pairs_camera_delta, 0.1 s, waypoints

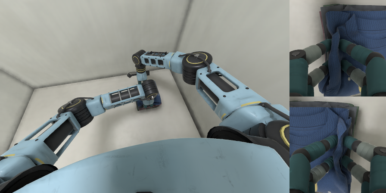R -18 -77 710, 4 63 77, -22 -75 62, 3, tips 19 -5 129, 19 14 129, -19 11 131, -19 -9 130. L 12 36 644, -4 31 95, -22 -93 30, 2, tips 19 7 129, 19 -12 131, -19 -11 131, -19 10 130. Base. Camera 1479, 0 -50 -87

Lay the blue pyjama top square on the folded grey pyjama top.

R: position x=-2 y=-4 z=+4 rotation rx=+1.4 ry=-0.4 rz=+0.3 grip=+31 thumb thumb_x=-1 thumb_y=-21 thumb_z=+2 index index_x=+0 index_y=+10 index_z=+3 middle middle_x=+0 middle_y=+15 middle_z=-1 ring ring_x=+0 ring_y=-19 ring_z=+1 | L: position x=+2 y=+5 z=-2 rotation rx=-2.2 ry=+0.4 rz=-0.5 grip=+33 thumb thumb_x=+0 thumb_y=+20 thumb_z=+1 index index_x=+0 index_y=-13 index_z=+0 middle middle_x=+0 middle_y=-16 middle_z=+0 ring ring_x=+0 ring_y=+18 ring_z=+1
